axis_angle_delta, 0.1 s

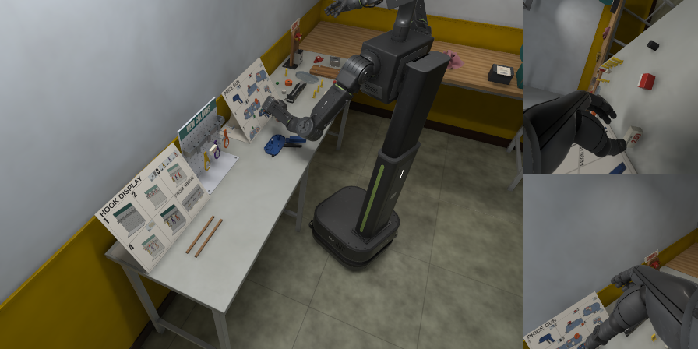R 432 -8 553, 28 79 -54, 92 -37 -7, 81, tips 13 -10 103, 18 89 104, 3 90 105, -11 90 102, -24 88 86. L 489 246 65, 43 -16 -89, -3 98 -19, 34, tips 13 -16 105, 20 -63 105, 5 -62 105, -8 -34 55, -18 -33 50. Base. Camera -675 1319 1154, 55 -45 -70, -63 -77 0

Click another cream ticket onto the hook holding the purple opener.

right position: -0.1 0.0 0.0; rotation: 0.76 -0.16 0.63 0.1
left position: 0.3 -0.2 -0.3; rotation: 0.08 -0.15 -0.99 0.7; gripper: 3.4; thumb: 0.0 0.0 0.0; index: 0.0 0.0 0.0; middle: 0.0 -0.1 0.0; ring: 0.0 0.0 0.0; little: 0.0 0.0 0.0
base: 0.0 0.0 0.0
